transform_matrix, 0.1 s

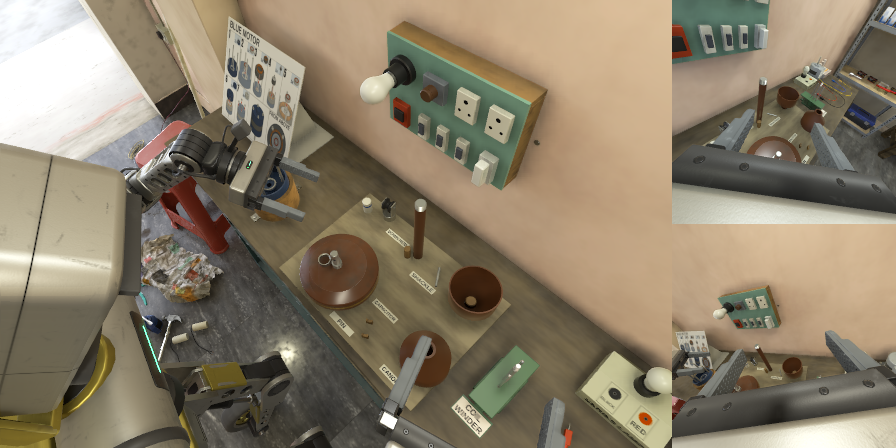R 405 -273 1220, 85 47 -24, 47 -88 -4, 110. L 417 140 1063, 60 -69 -41, -74 -67 2, 79. Base. Camera 298 -295 1624, 19 52 -83, 83 -54 -14
right matrix: 0.232 0.470 0.851 0.405 0.076 -0.881 0.466 -0.273 0.970 -0.043 -0.240 1.220; gripper: 0.110
left matrix: 0.287 -0.743 0.604 0.417 -0.287 -0.668 -0.686 0.140 0.914 0.024 -0.405 1.063; gripper: 0.079
base: 0.000 0.000 0.000

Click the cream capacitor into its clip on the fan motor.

right matrix: 0.232 0.470 0.852 0.405 0.076 -0.882 0.466 -0.273 0.970 -0.043 -0.240 1.220
left matrix: 0.345 -0.656 0.671 0.438 -0.288 -0.755 -0.589 0.163 0.893 0.010 -0.450 1.013; gripper: 0.067
